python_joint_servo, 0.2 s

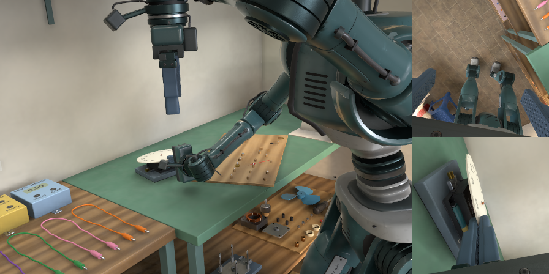R joints 21 47 -58 96 -30 -101 22, 450 -445 71, 46 -87 -18, 8 -15 98, 1. L joints 126 38 -98 105 -59 97 -114, 392 140 410, 0 0 -100, 0 -100 0, 110. Torso joints 448. Base. Camera 352 837 571, -1 -95 -32, -100 3 -5
right.servo_j([0.371, 0.825, -1.017, 1.672, -0.529, -1.758, 0.378])
right.gripper.move(0.001)
left.servo_j([2.206, 0.668, -1.716, 1.830, -1.027, 1.690, -1.983])
left.gripper.move(0.110)
torso.move(0.448)
base.move(0.000, 0.000, 0.000)

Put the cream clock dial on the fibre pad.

right.servo_j([0.369, 0.812, -1.027, 1.659, -0.552, -1.767, 0.389])
left.servo_j([2.207, 0.670, -1.716, 1.831, -1.027, 1.690, -1.983])
